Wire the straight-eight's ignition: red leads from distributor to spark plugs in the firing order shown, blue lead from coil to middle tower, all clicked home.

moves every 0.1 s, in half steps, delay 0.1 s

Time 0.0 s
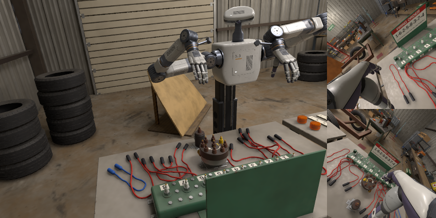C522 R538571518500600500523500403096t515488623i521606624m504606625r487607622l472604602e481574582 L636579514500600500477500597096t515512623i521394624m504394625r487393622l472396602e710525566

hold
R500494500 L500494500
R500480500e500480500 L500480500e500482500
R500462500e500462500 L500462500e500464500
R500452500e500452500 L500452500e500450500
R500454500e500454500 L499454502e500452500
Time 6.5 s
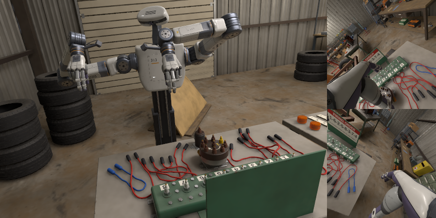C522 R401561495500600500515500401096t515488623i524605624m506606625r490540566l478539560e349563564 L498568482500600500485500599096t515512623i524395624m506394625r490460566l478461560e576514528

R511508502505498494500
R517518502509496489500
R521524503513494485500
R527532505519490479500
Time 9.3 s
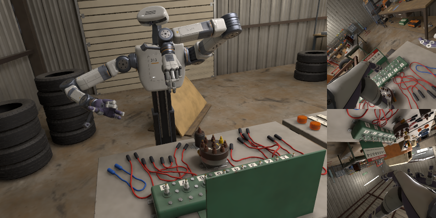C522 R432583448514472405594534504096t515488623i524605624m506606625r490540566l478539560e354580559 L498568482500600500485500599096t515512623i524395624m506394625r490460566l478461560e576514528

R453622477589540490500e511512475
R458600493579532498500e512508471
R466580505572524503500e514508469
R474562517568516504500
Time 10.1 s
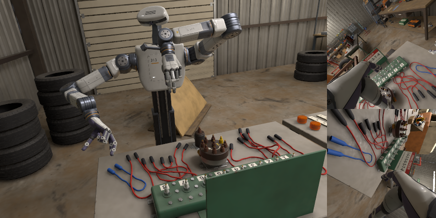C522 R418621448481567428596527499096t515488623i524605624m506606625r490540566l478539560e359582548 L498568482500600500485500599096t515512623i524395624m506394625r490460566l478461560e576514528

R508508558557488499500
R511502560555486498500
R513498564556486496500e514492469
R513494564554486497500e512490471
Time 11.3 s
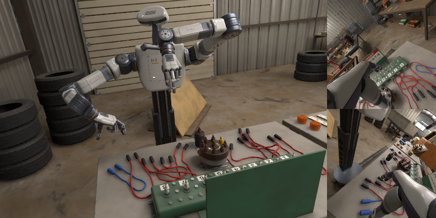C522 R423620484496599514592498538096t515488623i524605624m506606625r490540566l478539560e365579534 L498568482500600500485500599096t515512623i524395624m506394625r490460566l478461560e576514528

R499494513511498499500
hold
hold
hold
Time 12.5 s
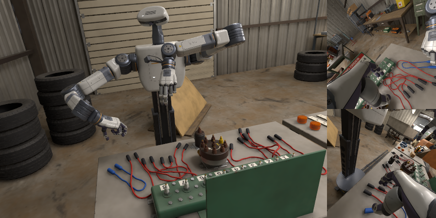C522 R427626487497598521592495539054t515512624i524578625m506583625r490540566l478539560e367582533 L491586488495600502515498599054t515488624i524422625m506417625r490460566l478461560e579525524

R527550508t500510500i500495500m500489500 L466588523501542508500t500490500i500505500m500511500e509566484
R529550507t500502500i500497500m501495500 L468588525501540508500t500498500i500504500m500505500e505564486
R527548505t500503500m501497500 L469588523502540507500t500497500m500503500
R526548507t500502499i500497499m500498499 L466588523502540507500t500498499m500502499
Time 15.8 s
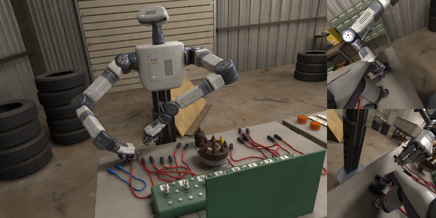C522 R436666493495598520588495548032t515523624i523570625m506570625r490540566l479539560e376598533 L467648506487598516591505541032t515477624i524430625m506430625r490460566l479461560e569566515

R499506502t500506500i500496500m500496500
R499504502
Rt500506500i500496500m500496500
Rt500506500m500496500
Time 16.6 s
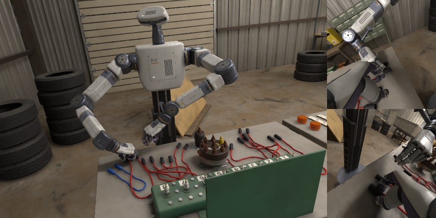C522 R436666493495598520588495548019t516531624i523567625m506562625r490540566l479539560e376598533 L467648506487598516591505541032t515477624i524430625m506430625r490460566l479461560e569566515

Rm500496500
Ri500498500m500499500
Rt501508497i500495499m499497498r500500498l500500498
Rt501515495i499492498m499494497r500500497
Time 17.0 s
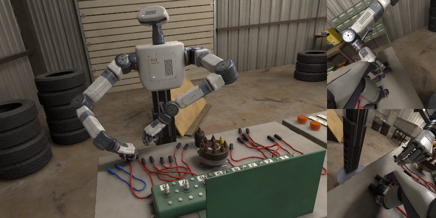C522 R436666494495598520588495548016t515533624i523567625m507561625r490540566l479539560e376598533 L468648506487598516591505541032t515477624i524430625m506430625r490460566l479461560e569566515

Rt501515495m499493497l501500497
R500502500t500507498i500497499m500497499r500500499l501500500
Rt500498500i500501500m500500501r500500502l500500502
R500498500t500496500i500503500m501503500l500500502
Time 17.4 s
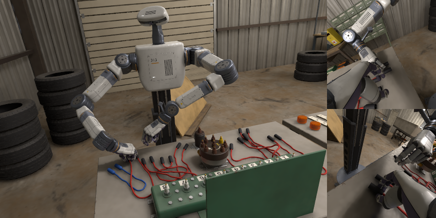C522 R436666494495598520588495548013t515535624i524566625m506560624r490540563l479539557e376598533 L467648505487598516591505541032t515477624i524430625m506430625r490460566l479461560e569566515

R500496500t500495500i500505500m500505500
R501488496t500491500i500506500m500510500
R505476491t500492501i500502501m500507501
R509464484
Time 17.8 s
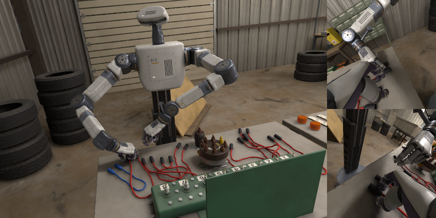C522 R436664493495598520588495548027t515527624i524571625m506568624r490540565l479539559e376598533 L467648505487598516591505541032t515477624i524430625m506430625r490460566l479461560e569566515

R511460478i500499500r500500501
R513460477l500500501
R513466479
R509474484
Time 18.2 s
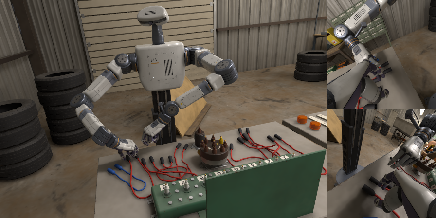C522 R438657489495598520588495548032t515523625i523570625m506570625r490540566l479539559e377596530 L467648505487598516591505541032t515477624i524430625m506430625r490460566l479461560e569566515

R504486493
hold
hold
hold
R496506507500504500500t500504499i500499500m500499500
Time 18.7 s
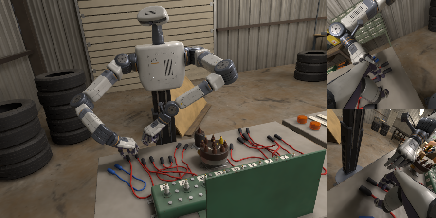C522 R439655488495598520588495548032t515523625i523570625m506570625r490540566l479539560e378596529 L467648505487598516591505541032t515477624i524430625m506430625r490460566l479461560e569566515

R491514516500508500500t501509498i500497499m500496499r500500498l500500498
R486524528500514500500t500504500i500499500m500499500r500500499l500500499
R484532534498516499500t500498500r499500500l501500500
R486536525498514499500t499495501r500500501l500500501
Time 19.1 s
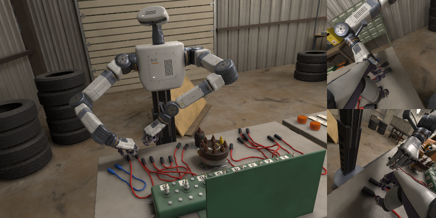C522 R437658491496598521591495542024t516529624i523569625m506568625r490540565l478539559e375596532 L467648505487598516591505541032t515477624i524430625m506430625r490460566l479461560e569566515

R492534515
R497530503
R502524501
R501514498
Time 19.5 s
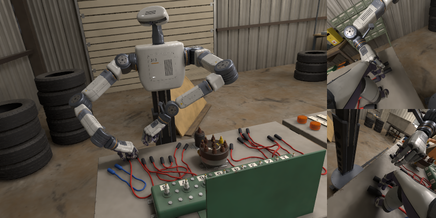C522 R436664494497598520592495538029t515525624i524569625m506569625r490540566l478539560e373597536 L467648505487598516591505541032t515477624i524430625m506430625r490460566l479461560e569566515

hold
hold
R500500500
hold
hold
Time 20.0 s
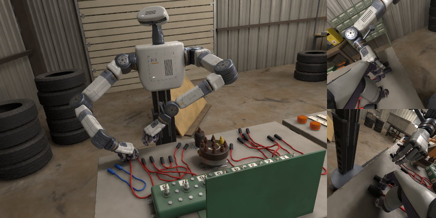C522 R436665494497598520592495538029t515525624i524569625m506569625r490540566l478539560e373598536 L467648505487598516591505541032t515477624i524430625m506430625r490460566l479461560e569566515

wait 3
R503500500t500505500i500496500m500495500
R504500501
Rt500505500i500496500m500495500
Rt500504500i500496500m500495500
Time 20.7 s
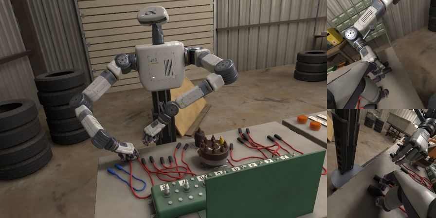C522 R437665494497598520592495538023t515528624i524566625m506565625r490540566l478539560e374598536 L467648505487598516591505541032t515477624i524430625m506430625r490460566l479461560e569566515

Rt500504500i500496500m500495500
Rt500504500i500496500m500495500
Rt500499500i500495500m500495500
Rt500503499i500499500m500499499
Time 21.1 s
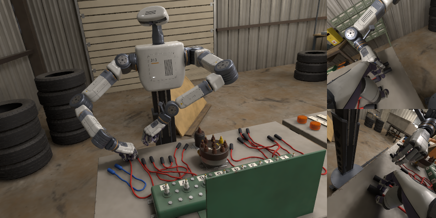C522 R437665494497598520592495538015t515531625i524562625m506560625r490540566l478539560e374598536 L467648505487598516591505541032t515477624i524430625m506430625r490460566l479461560e569566515

Rt501511497i499497499m500497498r500500498l501500498
Rt502518494i499495498m499495497r500500497
Rt502518494i499493497m499493497l501500497
Ri499492497m499492496r500500497
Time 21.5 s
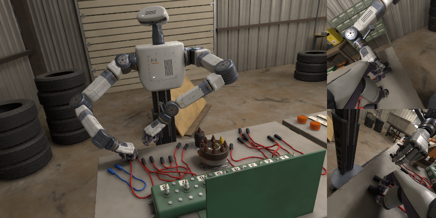C522 R437665494497598520592495538013t515533624i523562625m506559625r490540564l479539558e374598536 L467648505487598516591505541032t515477624i524430625m506430625r490460566l479461560e569566515

Ri499491497m500491496r500500497l501500497
R500492500r500500497
R500480500r500500497l500500498e493486496
R491464492503498497500r500500497l500500498
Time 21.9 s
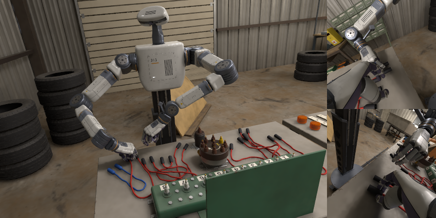C522 R437665494497598520592495538012t515534624i524561625m507559625r491540561l479539555e373598536 L467648505487598516591505541032t515477624i524430625m506430625r490460566l479461560e569566515

R473452482506492490500
R456458472512484481500r499501498l500501498 L493500496
R444474461514478475500 L481500488
R441492458515478474500 L459498474500502500500e467516492
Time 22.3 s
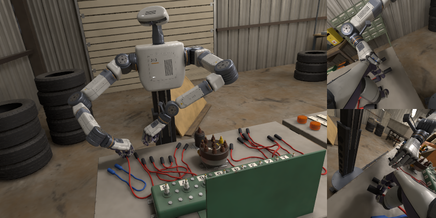C522 R433657492502597523590488542012t515534624i524561625m507559625r490540558l479540553e372595534 L467648505487598516591505541032t515477624i524430625m506430625r490460566l479461560e569566515

R441498458517478475500r500501499l500501499 L436498457e444522488
R450500466514480478500 L423504451500502500500e423522485
R465498477509486484500 L422512452500502500500
R478500486505492491500r500501499l500501499 L440522463
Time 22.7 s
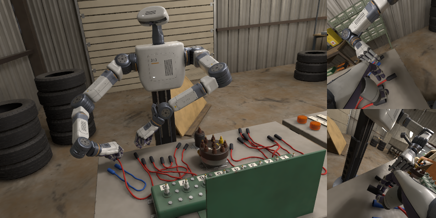C522 R422656485515593534579468552012t515534624i524561625m507559625r490541557l478541551e380596527 L457648499487598517592505540032t515477624i524430625m506430625r490460566l479461560e559569513

L468530479
L491528492497500500500
hold
L502506501
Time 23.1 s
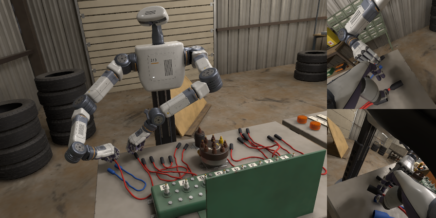C522 R419656483518591537576464554012t515534624i524561625m507559625r490542556l478542551e383596524 L448653494488598517592505539032t515477624i524430625m506430625r490460566l479461560e550574513

hold
hold
L496508507
L494516516503502500500e498522506
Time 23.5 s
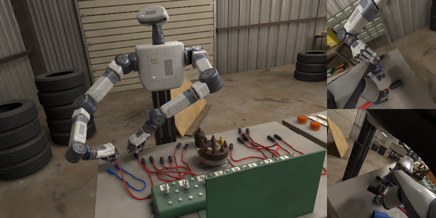C522 R419656483517591536576464554012t515534624i524561625m507559625r490542556l478542551e383596524 L449654494487598516592505539032t515477624i524430625m506430625r490460566l479461560e550574513

L489530528504502501500e498542511
L485538529506500502500e495548514
L487540523e494544513
L492534512e494538513
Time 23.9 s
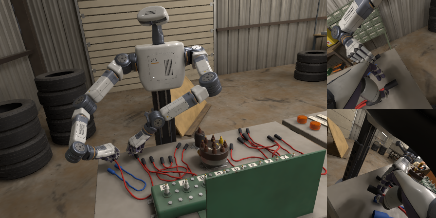C522 R419656483517592536576464554012t515534624i524561625m507559625r490542556l478542551e383596524 L447659499487597519592505538032t515477624i524430625m506430625r490460566l479461560e549580515

L499530504e499534513
L500524500e499530513
L500516500
hold
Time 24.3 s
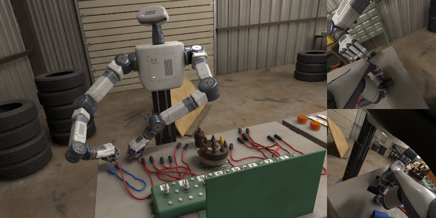C522 R419656483517592536576464554012t515534624i524561625m507559625r490542556l478542551e383596524 L446665500487597519592505539032t515477624i524430625m506430625r490460566l479461560e549587517

hold
hold
Lt500494500i500505500m500505500
hold
Li500505500m500505500
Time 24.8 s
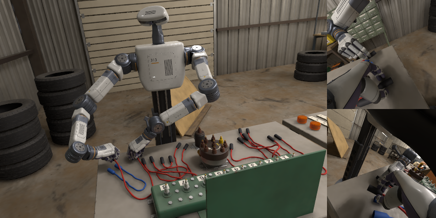C522 R419656483517592536576464554012t515534624i524561625m507559625r490542556l478542551e383596524 L446665500487597519592505539031t515476625i524431625m506430625r490460566l479461560e548588517

Lt499495500i500505500m500505500
Lt499496500i500505500m500505500
Lt500496500i500505500m500505500
Lt500500499i500501500m500505500
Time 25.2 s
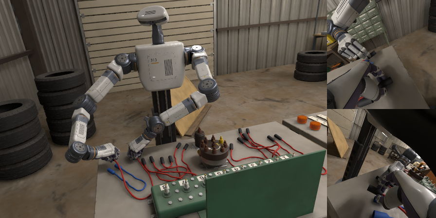C522 R419656483517591536576464554012t515534624i524561625m507559625r490542556l478542551e383596524 L446665500486597519592505539017t515470625i524437625m506437625r490460566l479461560e548588517

Lt500496499i500502499m500501499
Lt501489497i499505498m500504498r500500498l500500498
Lt502482495i499507498m500506497r500500497
Lt502482494i498508497m500507497l501500497
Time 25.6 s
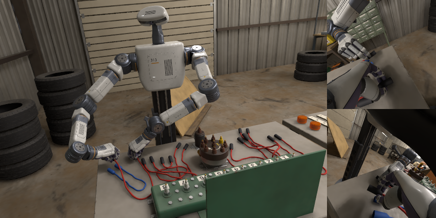C522 R419656483517591536576464554012t515534624i524561625m507559625r490542556l478542551e383596524 L446666500486597519592505539015t515469624i524439625m506438625r490460566l479461559e549588518

Lm499508497r500500497
Li498509497r500500497l501499497
L500500500r500500497
Lt501484495r500500497l500500498
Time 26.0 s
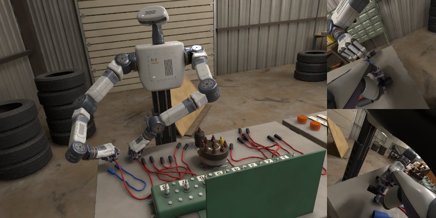C522 R419656483517592536576464554012t515534624i524561625m507559625r490542556l478542551e383596524 L446666500486597519592505539014t515467624i523438625m506439625r490460562l479461556e549588518

Lm500508497r500500497l500500498
Lt501489497i500507498m500505498l500500498
Lt501489497r500499498l500499498
Ll500499498
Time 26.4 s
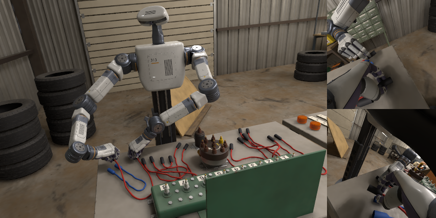C522 R419656483517591536576464554012t515534624i524561625m507559625r490542556l478542551e383596524 L446666500487597519592505539014t515468624i523439625m506439625r490460559l479460553e549588518

Rt503516495i498491497r500501500 Lr500499498
hold
R500496500t503519494i498490497m499490496 L500498500t501486496i498507498m500506498r499499499l500499499
R499486507498500499500t503523492i498488496m499489495 L499486507497502500500t501483494i498509497m500508497r499498499
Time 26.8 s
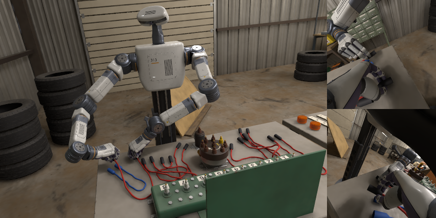C522 R419656483517592536576464554012t516533624i524561625m507559625r490543556l478542551e383596524 L446666500487597519592505539014t515468624i524439625m506439625r491459557l478459551e549588518

R495470514496500499500t503524491 L497468516t502482494
R493452526494500498500t503524490i498486495m499488494 L493448526493502499500
R489436530493502496500 L493434532490504499500r500499500
R488424529487504494500 L497420527482506500500
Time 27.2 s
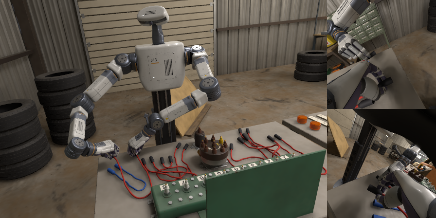C522 R419651485518592534576465555011t516534624i524561625m507558625r490543556l478542551e378594527 L446661503487598517592506538014t515467624i524439625m506438625r490458556l478458551e550585516

R484422521480506490500t502525490i498488496 L507416517474510499500t502480493i498511497m499510496
R482432503472506486500e445454542 L518422500467512498500t503478492i498512496m499511495
R479446484468506482500 L526434486463514497500t502480493i498511497m499510496
R480458472465508482500 L531446474460514497500t502482494i499509497m500509496
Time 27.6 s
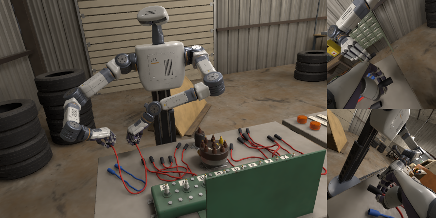C522 R416637489524595522576468557011t515534624i524561625m507559625r490543556l478542551e366587537 L447645505488599502594511531013t515467624i523439625m506439625r490457556l478458551e555578515

R481464467465508482500 L532450470460514497500t502483494m500508496
R482466466463508481500 L536452468460514497500
R482466469463508481500 L535452469462514498500e537472503
R482466469463508481500 L535454469459514498500e539472505
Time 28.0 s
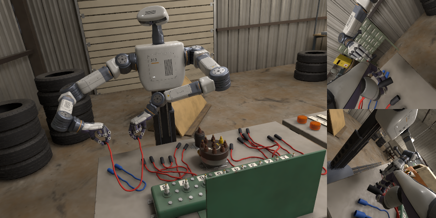C522 R413628481536593495575474560011t515534624i524561625m507559625r490543556l478542551e360581544 L454634498488596474597517517014t515468624i524439625m507439625r490457556l478458551e564571515

R482466469464508484500 L533454468459514498500
R484466470464508484500 L533456468460514497500
R483468471465508482500 L535456467462514498500
R483466471463510481500 L535456467460514497500
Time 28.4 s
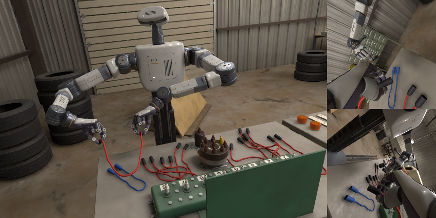C522 R410622475545585471576481562011t515534624i524561625m507559625r490543556l478542551e356577549 L460625491485586451598519503014t515468624i524439625m507439625r490457556l478458551e572567516

R484468470463510481500e483472525 L536456468460514497500
R485468471464508484500 L533456468460514497500
R486470474466508484500 L532460470462512498500
R489476479474506487500 L525468474470510500500
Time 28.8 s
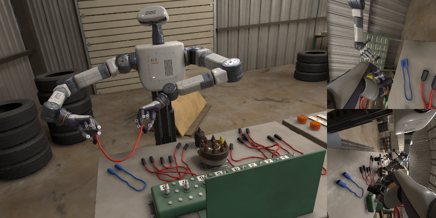C522 R407615468551570449578487561011t515534624i524561625m507559625r490543556l478542551e353572554 L466616484480571432598517489014t515468624i524440625m507439625r490457556l478458551e580564519

R493484486481504491500 L519480485480506498500
R497492492 L509488492490504499500
L503496497
hold
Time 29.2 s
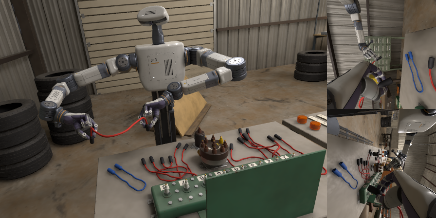C522 R406612465553561441579490561011t515534624i524561625m507559625r490543556l478542551e353571555 L469612481478562425597515483014t515468624i524440625m507439625r490457556l478458551e583564520

hold
hold
B500503501
B499513504
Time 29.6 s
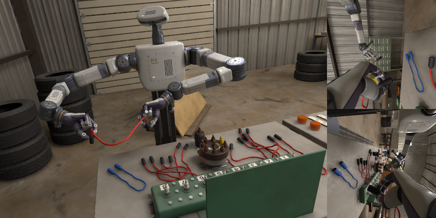C522 R405612465553561441579490561011t515534624i524561625m507559625r490543556l478542551e353571555 L469612480477562425597515483014t515468624i524440625m507439625r490457556l478458551e583564521

B497528508
B496542513
B496553517
B497559518
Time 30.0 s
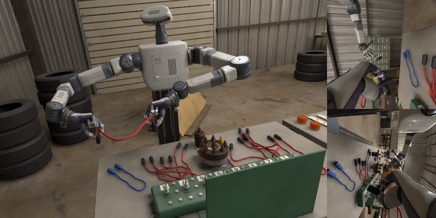C522 R416612466555561442578489562011t515534624i524561625m507559625r490543556l478542551e363571555 L480612482479562424598514485014t515468624i524440625m507439625r490457556l478458551e594564525

B497559518
B498551516
R494502500 Lt503482495 B499538512
B500523507
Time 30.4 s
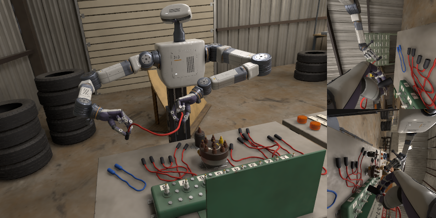C522 R449611468557561445574490566011t515534624i524561625m507559625r490543556l478542551e389571554 L512612487482562423598515490014t515468624i524440625m507439625r490457556l478458551e621564535

hold
hold
hold
hold
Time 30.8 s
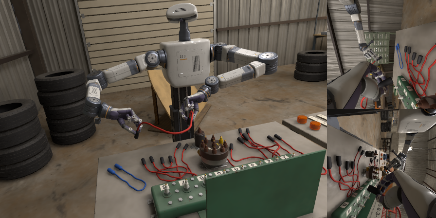C522 R456611468557561446574490567011t515534624i524561625m507559625r490543556l478542551e396571553 L518612489483562423598515491014t515468625i524439625m507439625r490457556l478458551e628564538

hold
hold
hold
hold
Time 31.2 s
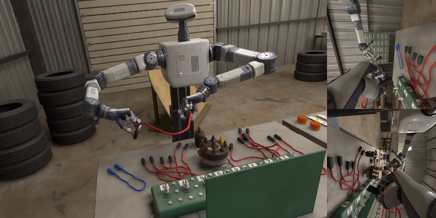C522 R456611468558561446574490567011t515534624i524561625m507559625r490543556l478542551e395571553 L518612489484562423598515491014t515468625i524439625m507439625r490457556l478458551e628564538

hold
hold
hold
R517502496498500499500 L506500500497500500500
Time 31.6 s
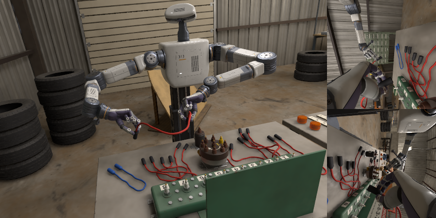C522 R455612468558561446574490567011t515534624i524561625m507559625r490543556l478542551e395571553 L517612488484562423598515491014t515468625i524439625m507439625r490457556l478458551e628564538

R533504489496502499500 L510502495496502499500
R561510479491504495500 L516504490493504499500
R583512472488506492500 L525506484490506499500
R601516467487506491500 L534508482487508499500
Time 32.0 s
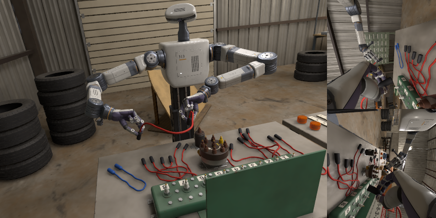C522 R461612466558559444574491566011t515534624i524561625m507559625r490543556l478542551e397574552 L519612488483560422598514490014t515468625i524439625m507439625r490457556l478458551e629565539

R611518465485506492500 L543510479483510498500
R612518463485506492500e544556462 L548510476480510498500
R612518463485506492500e549552460 L549510474477510499500
R610516463485506492500e553550458 L548510473477510499500
